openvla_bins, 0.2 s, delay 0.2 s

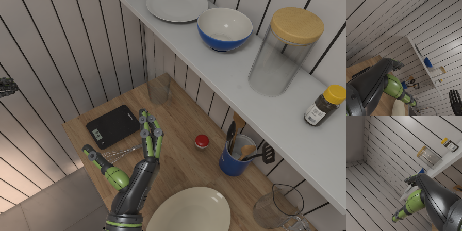R -101 31 438, -51 -80 32, 85 -53 4, 96, tips 15 -12 123, 21 106 124, 4 106 125, -13 107 122, -28 104 102. L -493 -56 679, 96 21 -21, -29 72 -63, 96, tips 15 12 123, 21 -106 124, 4 -106 125, -13 -107 122, -28 -104 102. Camera 1015, 3 -56 -83

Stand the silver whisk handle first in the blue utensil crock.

118 124 134 126 114 118 255 128 128 128 128 128 128 128 128 128 128 128 128 128 128 128 128 128 128 128 128 128 255 128 128 128 128 128 128 128 128 128 128 128 128 128 128 128
